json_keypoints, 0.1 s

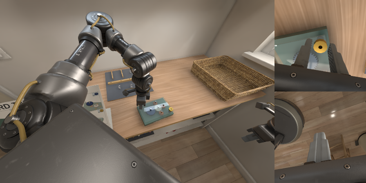R 463 -293 960, 0 0 -100, 69 -73 0, 0. L 390 196 905, 1 0 -100, 87 49 1, 33. Base. Head 33 49. Camera 115 43 1390, 55 36 -75, 55 -83 0
{"right": {"points": [462.8, -292.7, 1080.0, 456.6, -285.5, 960.0, 470.3, -300.1, 960.1]}, "left": {"points": [389.2, 196.1, 1025.2, 412.8, 209.4, 905.4, 366.9, 183.3, 905.0]}, "base": [0.0, 0.0, 0.000], "head": [0.583, 0.853]}

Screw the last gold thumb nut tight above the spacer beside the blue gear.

{"right": {"points": [462.8, -292.6, 1080.1, 456.5, -285.5, 960.0, 470.2, -300.0, 960.1]}, "left": {"points": [390.0, 196.4, 1025.1, 404.0, 205.0, 905.1, 376.2, 187.7, 905.1]}}
